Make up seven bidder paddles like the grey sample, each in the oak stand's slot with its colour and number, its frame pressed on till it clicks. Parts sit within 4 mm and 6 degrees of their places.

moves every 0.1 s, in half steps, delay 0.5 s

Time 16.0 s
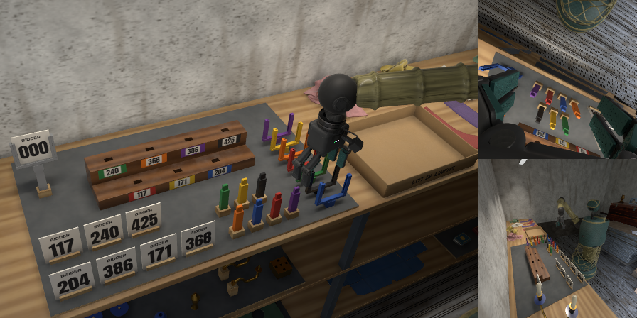C541 R565704476499600500422500438112e684632472

hold
R500496500
R500492500e500492500
R499486498e500484500
R499478498e500478500
R499472498e500472500
R500464500e500464500
R500458500e500460500
R499452498e499458498
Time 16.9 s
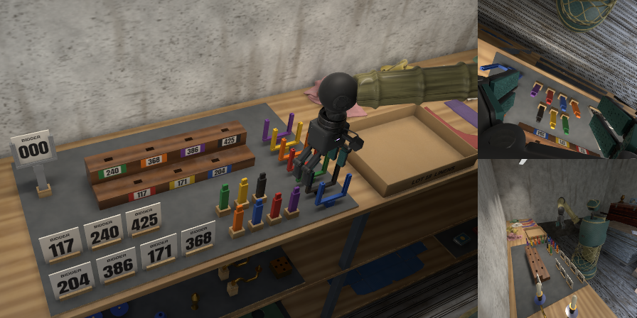C541 R565702476499600500422500438112e685631472

R499450498e501456497
R499452498e499456498
R500456500e500458500
R500460500e500458500
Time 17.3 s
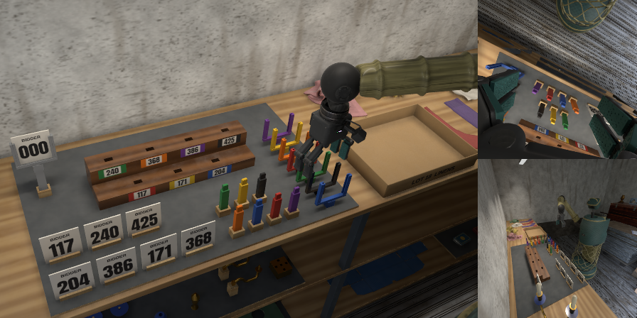C541 R565695476499600500422500438112e685625472

R500460500e500458500
R499458498e500458500
R499458498e500458500
R499458498e500458500
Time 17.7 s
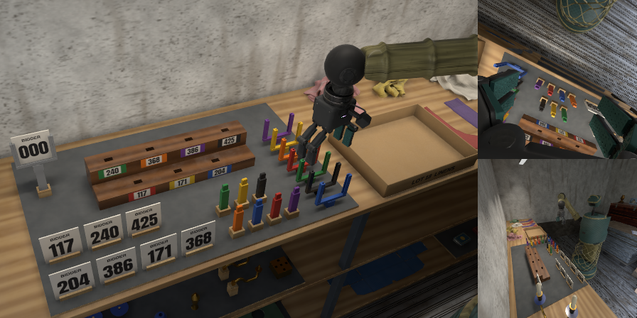C541 R565685476499600500422500438112e685616471

R500458500e500458500
R500458500e500458500
R500458500e500458500
R499456498e500458500
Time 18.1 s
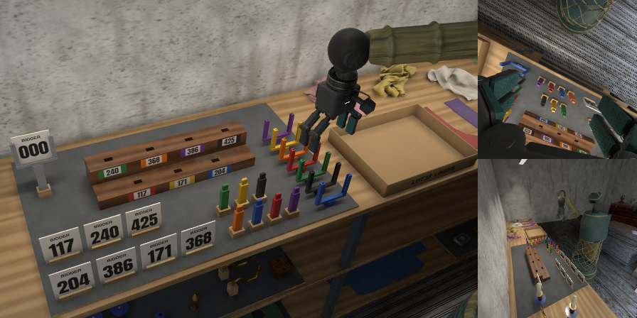C541 R565676476499600500422500438112e685607471

R499458498e500458500
R499460498e500460500
R500462500e500460500
R500458500e500460500
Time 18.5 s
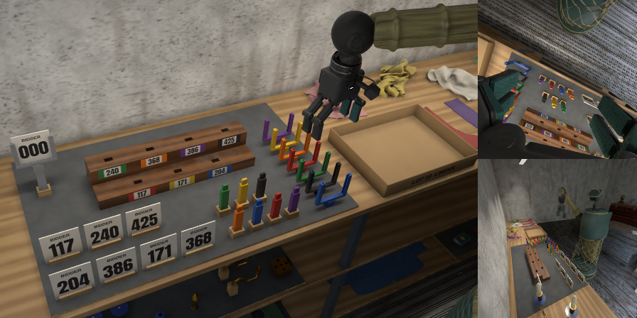C541 R565667476499600500422500438112e685597471

R499458498e500460500
R499460498e500460500
R500462500e500460500
R500460500e500460500
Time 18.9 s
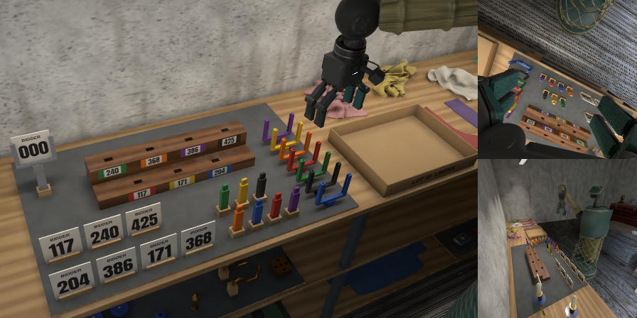C541 R565658476499600500422500438112e685588471

R499460498e500460500
R499458498e500460500
R499460498e500460500
R500462500e500460500
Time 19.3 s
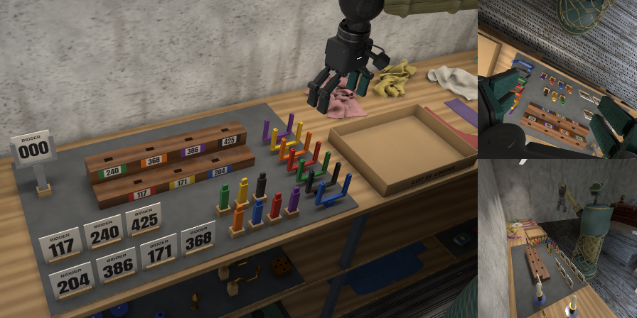C541 R565650476499600500422500438112e685580471

R500462500e500460500
R500458500e500460500
R499458498e500460500
R499460498e500460500
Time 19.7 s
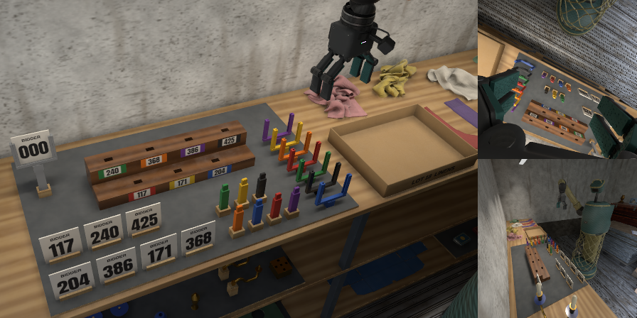C541 R565640476499600500422500438112e685571471

R499460498e500460500
R500460500e500460500
R500460500e500460500
R499462498e501460502
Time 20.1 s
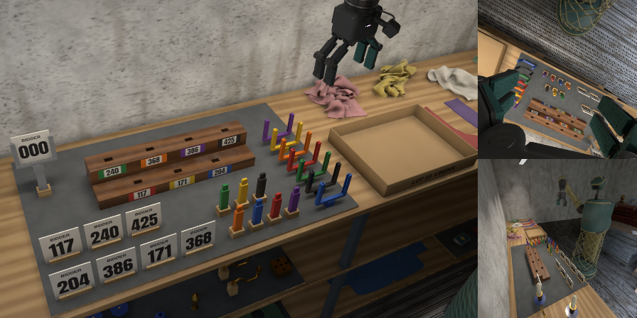C541 R565631476499600500422500438112e685562471

R499466498e499460503
R500472500e500464504
R500478500e499474503
R500486500e500486500
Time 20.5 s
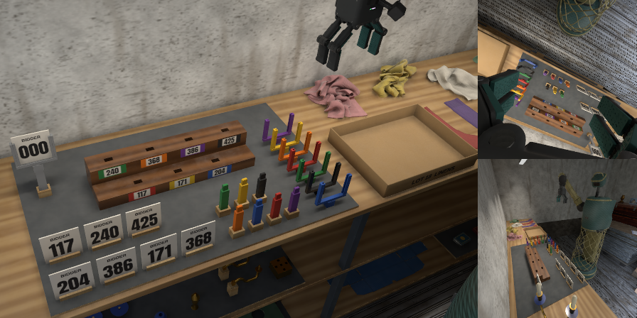C541 R565622476499600500422500438112e685553471

R499492498e500494500
hold
hold
hold
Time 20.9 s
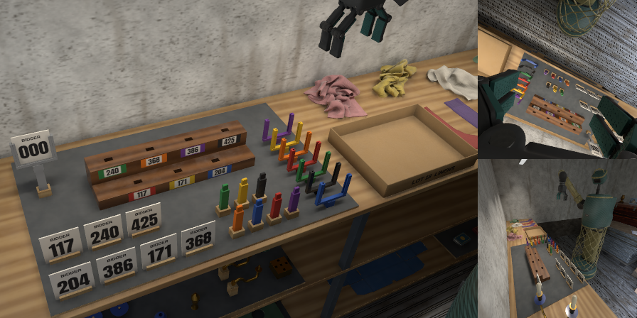C541 R565616476499600500422500438112e685545472

B502500503
B511500513
R496500502 B524501529
R487504506 B536501546
B545502557
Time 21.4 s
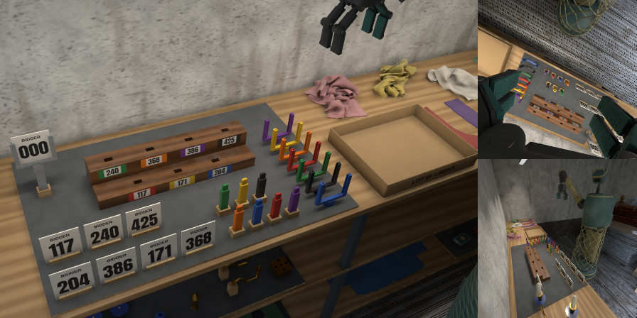C541 R565614476499600500422500438112e684543472

B551503564
R497498495 B553503566
B550503562
B543502554
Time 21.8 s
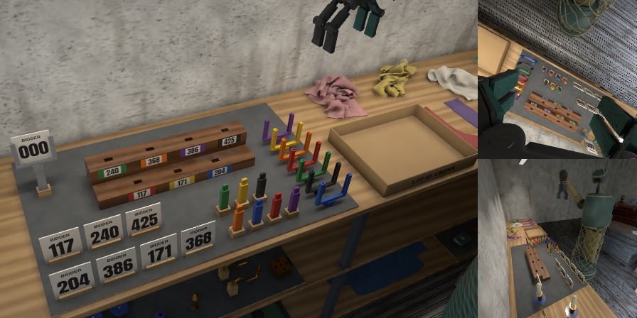C541 R558613475498600501425499434112e675543478

B533502540
R507496497 B520501524
hold
R514492498
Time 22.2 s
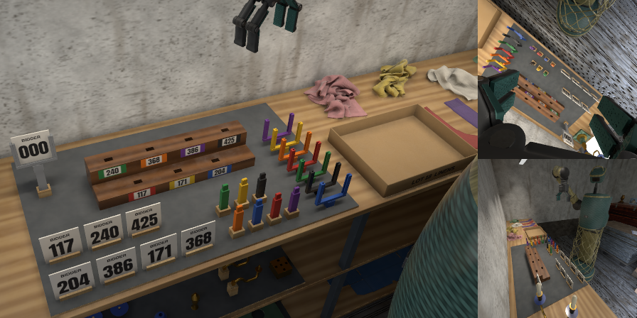C541 R517615473499600500438500422112e634543496

hold
hold
hold
hold
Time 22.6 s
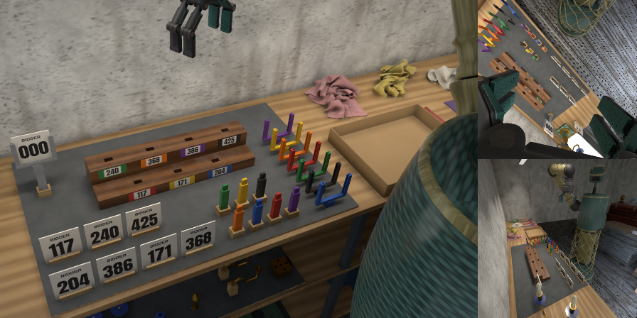C541 R490615466500600500448500414112e604543504

hold
hold
hold
hold
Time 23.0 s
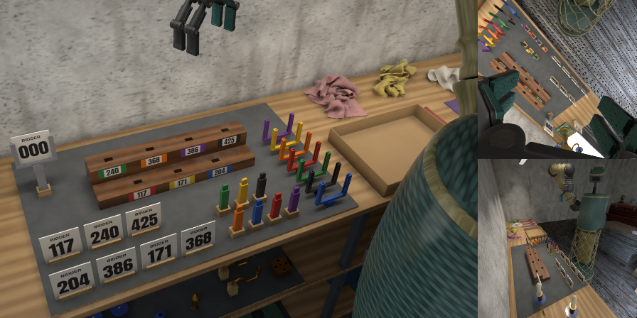C541 R492614466499600500448500414112e605543504

R501512502500506500460
R508526503500516500460
R514544507500526500460
R518560509500534500460e507500501
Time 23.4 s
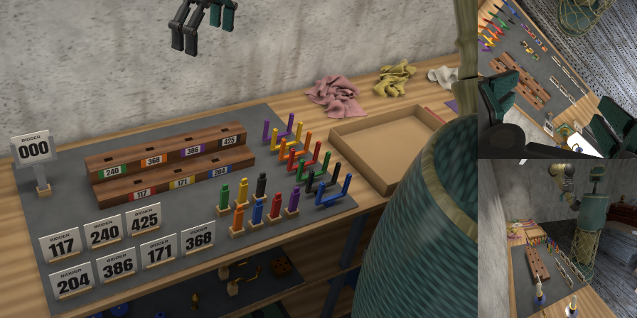C541 R492614466499600500448500414112e605543504

R516568510500536500465e505500502
R516568510500538500500e502498499
R518566509500538500500e500496496
R518566509500538500500e499496494
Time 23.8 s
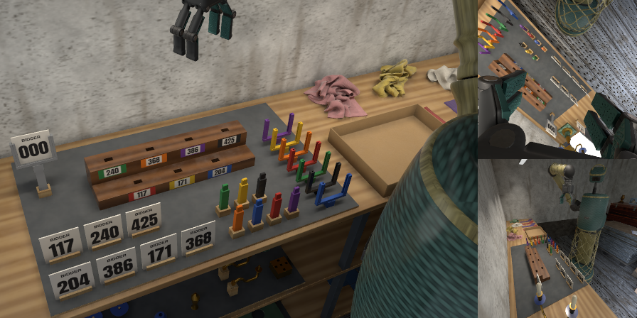C541 R492617466499600500444500417086e605543504

R518566509500538500500e497496493
R518568511500538500500e492496493
R518568511502538499500e489496492
R518566509502538499500
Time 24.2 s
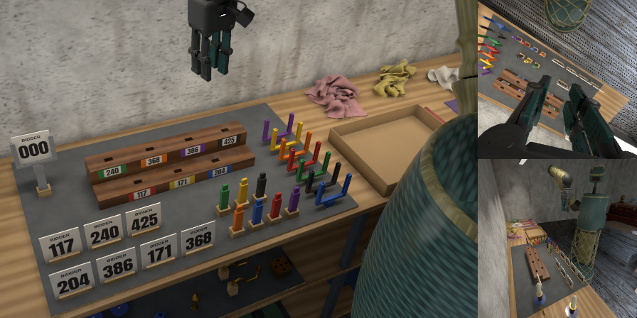C541 R495631469499600500424499435032e606542504

R518566509500538500500
R516566510500538500500e482494489
R518568509500536500500e477496489
R516568510500536500500e474496486
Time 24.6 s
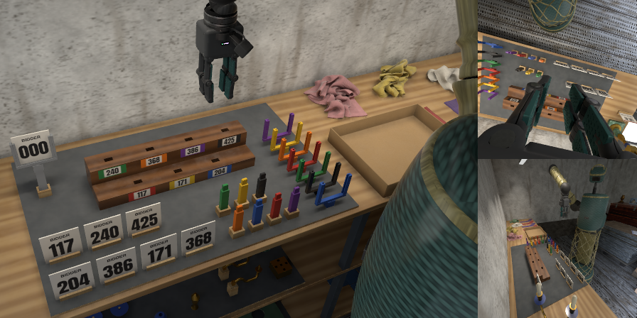C541 R499646471499600500408499460032e605541503

R518566509500538500500e470496483
R518566509501538502500e467496480
R518566509503538501500e462498480
R517566512502538499500e457500478
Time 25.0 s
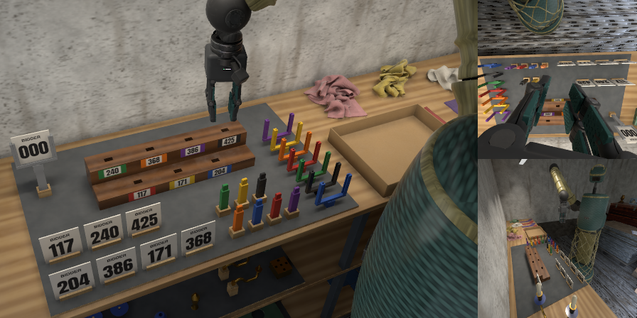C541 R503661474500600500401500488032e602540500

R517568512500538500500e454502477
R518568509500538500500e450504477
R518566509500538500500e447506476
R518566509500538500500e444510475
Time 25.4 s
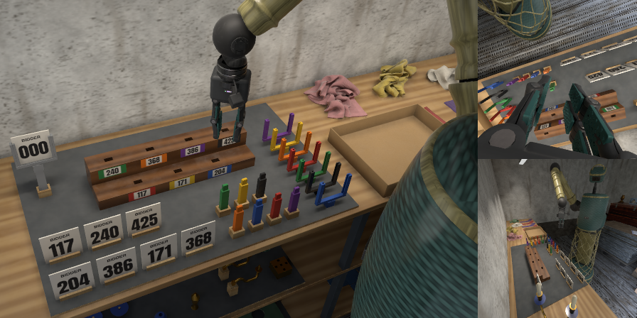C541 R507676476500600500401500516032e595540497

R518566509500538500500e440514475
R517566512502536499500e437516474
R517566512503536501500e435520475
R518570509500538500500e427524466
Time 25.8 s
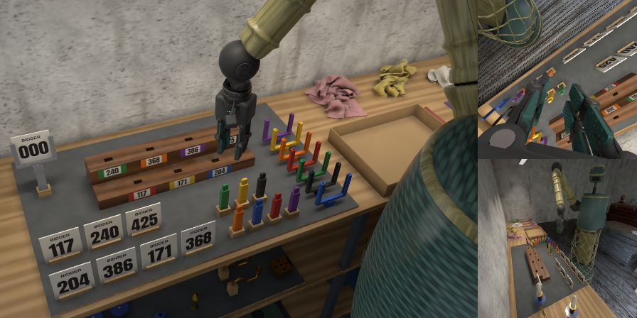C541 R510692479500600500410500544032e585540492

R518576509500538500500e412534457
R515586508500534500500e404548461
R510592507501524502500e409562476
R507590506503514501500e419568487
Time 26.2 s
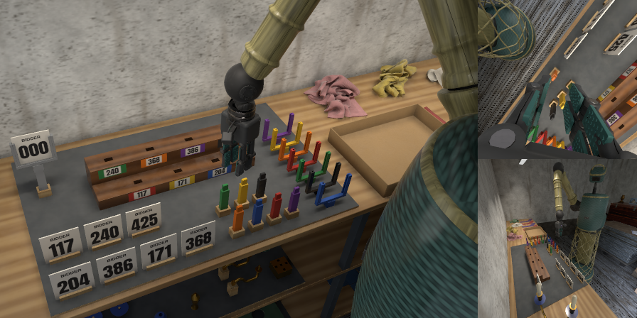C541 R514706481500600500426500568032e572543487

R505568502502506499500e440554490
R502540499500502500500e464534493
R499516498e483516497
Re495504498
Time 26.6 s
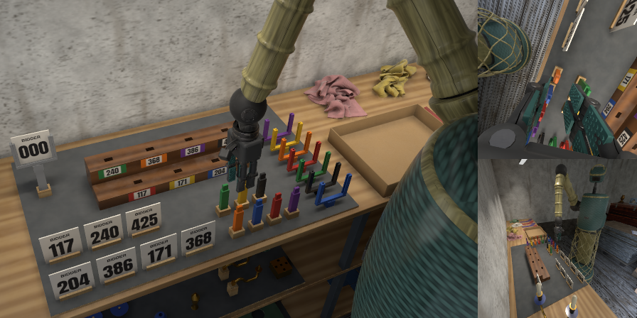C541 R518724483500600499448501585032e554551480

R502500499
hold
R500504500
R501522497503500501500
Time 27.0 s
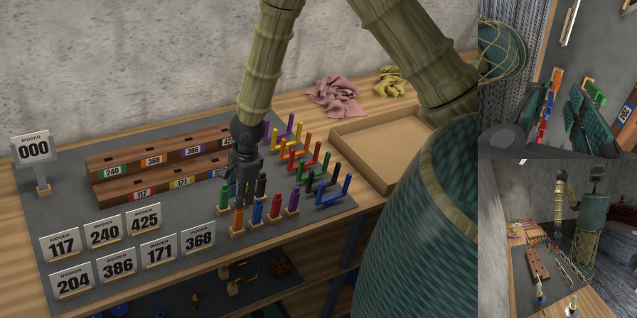C541 R519739484500600500454501589032e540563478

R502542495
R502554495
R500552500
R501536502
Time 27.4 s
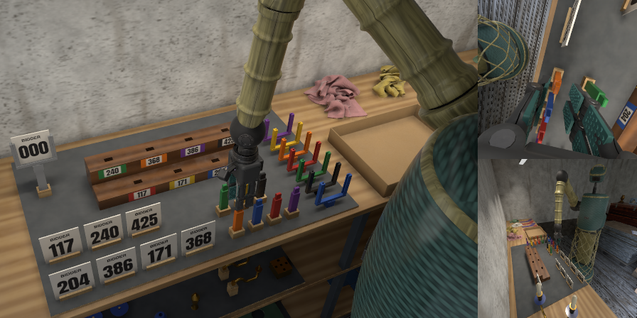C541 R519740484500600500454500589032e540564478

R500518500
hold
hold
R500500500500500500468
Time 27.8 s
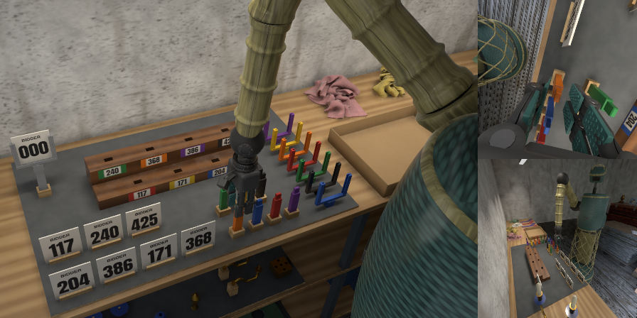C541 R519746483500600501454499589032e533571477

hold
hold
hold
R501496497
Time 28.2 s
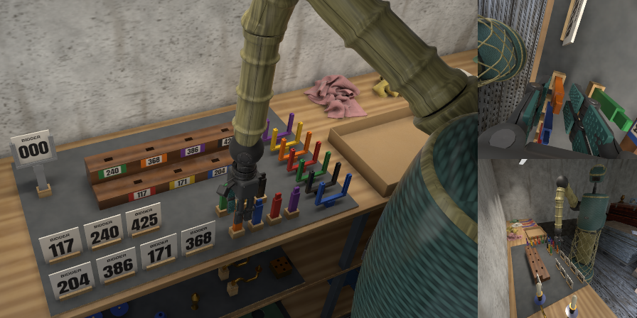C541 R519753484500600501454499589032e530576477

R502480499
R500458500
R500426500
R498402501e568414495
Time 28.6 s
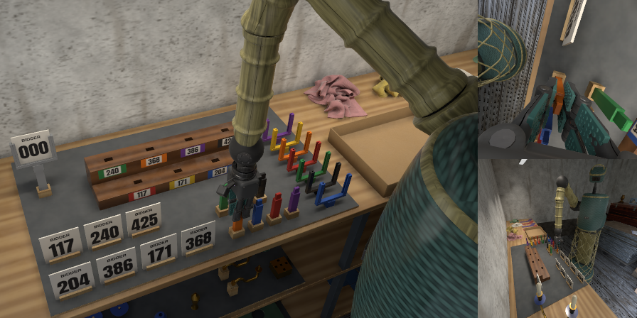C541 R519753484500600501454499589013e530576477

R495392504e581410498
R484398512e581422504
R462420531e569450521
R440444550e549480534
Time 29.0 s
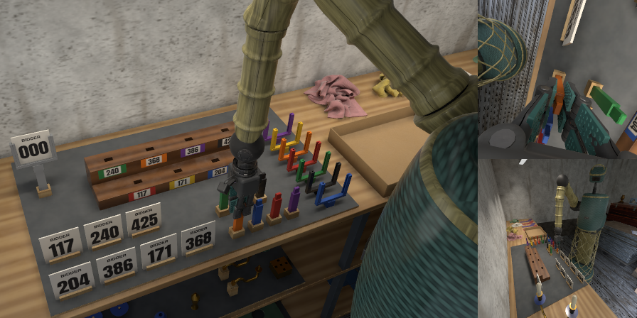C541 R519749484500600501454499589013e533571477

R424470564e523508544
R416490570e503528545
R416500570e492540544
R416502570e486544542
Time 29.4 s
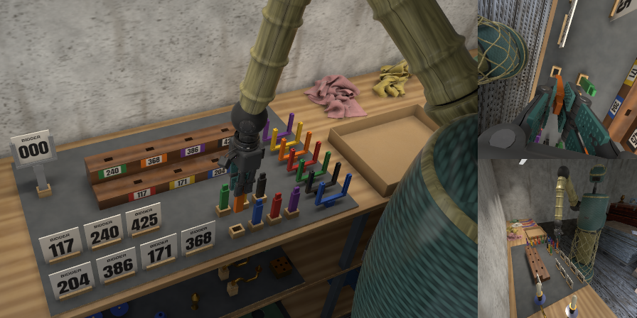C541 R518726485499600501454499589013e549553476

R416502570e483546539
R416504570e481550535
R416506570e478554534
R416506570501498502500e477556531
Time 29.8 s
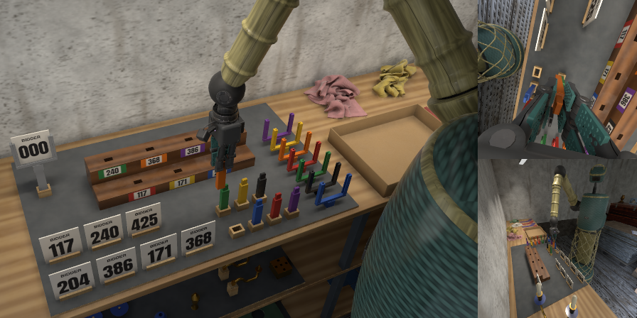C541 R503718498500600500454500589013e555553485

R416504570e473558528
R416504570e472562526
R416506570e469570523
R418510569e467576520
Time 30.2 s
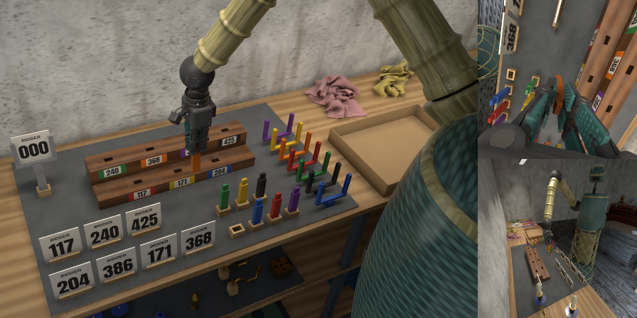C541 R484719514500600500454500589013e552564494

R427516561e467574515
R441522548e469568510
R465528525
R485526507
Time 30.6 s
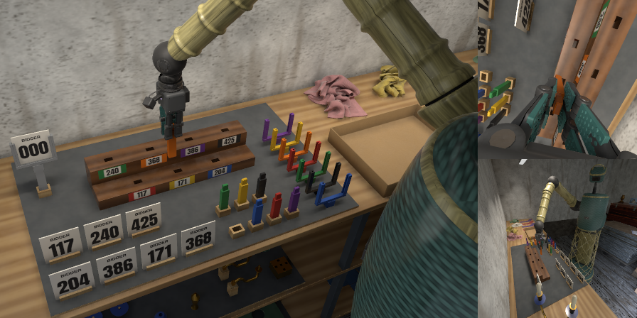C541 R466719529500600500453500588013e546577501

R497516499
R501504497
hold
hold
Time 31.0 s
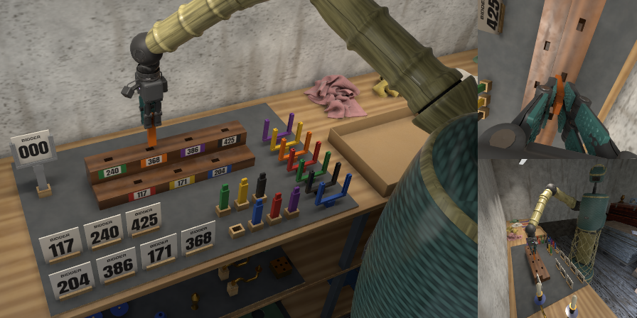C541 R451723543500600500454500589013e539594504

R504502503
R504504505501500502500
R504506505
R503506501
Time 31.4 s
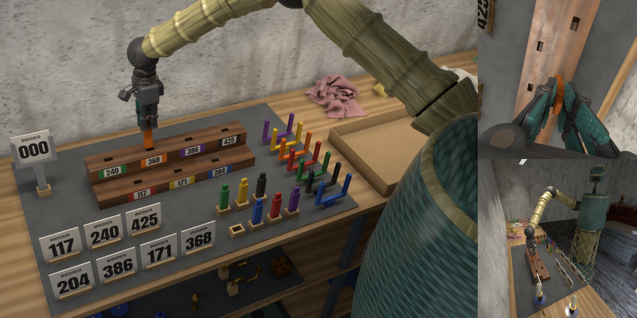C541 R449727544500600501453499588013e537598504

R502510499
R499514498
R499524498
R500532500
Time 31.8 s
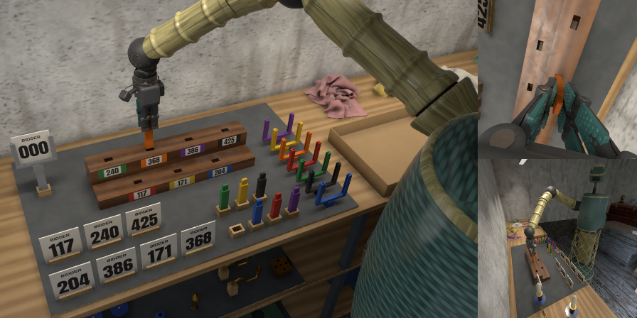C541 R449727545499600501453499588013e538598505

R500530500
R500522500
R499510498
R499502498
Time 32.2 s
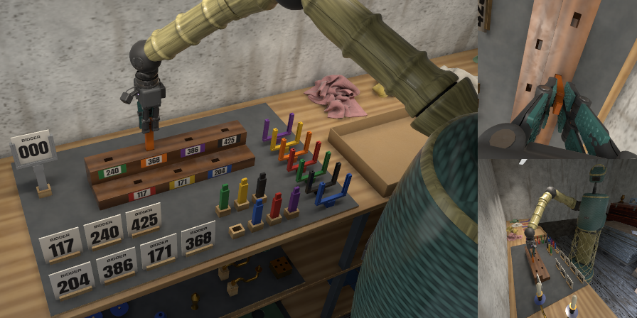C541 R450730545499600501453498588013e537599505

hold
hold
R500500500500500500519
hold
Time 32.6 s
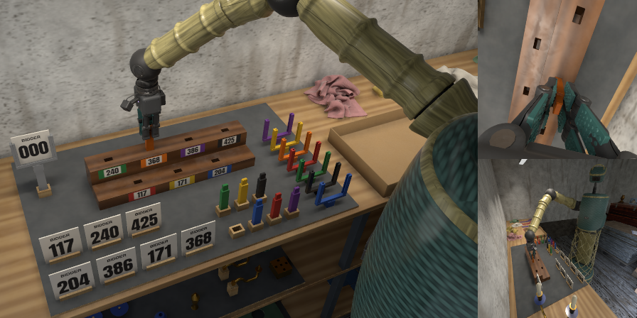C541 R449736545499600501453499588013e536603505

hold
hold
R502490499
R502472499e511482504
